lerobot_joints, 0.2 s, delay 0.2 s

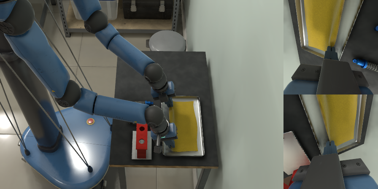R joints 3 9 77 4 -66 -101, 566 -228 30, 34 4 -94, 93 11 35, 2. L joints -33 19 63 -14 -67 -46, 543 -29 30, 34 4 -94, -93 -12 -34, 2. Torso joints 766. Base. Camera 539 -929 1335, -8 58 -81, 99 13 0
{"right_j1.pos": 3.1, "right_j2.pos": 9.5, "right_j3.pos": 76.6, "right_j4.pos": 3.9, "right_j5.pos": -66.2, "right_j6.pos": -100.9, "right_grip.pos": 3, "left_j1.pos": -33.3, "left_j2.pos": 18.9, "left_j3.pos": 63.4, "left_j4.pos": -13.9, "left_j5.pos": -67.3, "left_j6.pos": -45.9, "left_grip.pos": 2, "t1.pos": 766.0, "forward.pos": 0.0, "left.pos": 0.0, "turn_left.pos": 0.0}

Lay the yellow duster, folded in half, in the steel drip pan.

{"right_j1.pos": 3.1, "right_j2.pos": 9.6, "right_j3.pos": 76.4, "right_j4.pos": 3.8, "right_j5.pos": -66.1, "right_j6.pos": -100.9, "right_grip.pos": 19, "left_j1.pos": -33.3, "left_j2.pos": 18.9, "left_j3.pos": 63.4, "left_j4.pos": -13.8, "left_j5.pos": -67.3, "left_j6.pos": -46.1, "left_grip.pos": 19, "t1.pos": 766.0, "forward.pos": 0.2, "left.pos": -0.2, "turn_left.pos": 0.0}
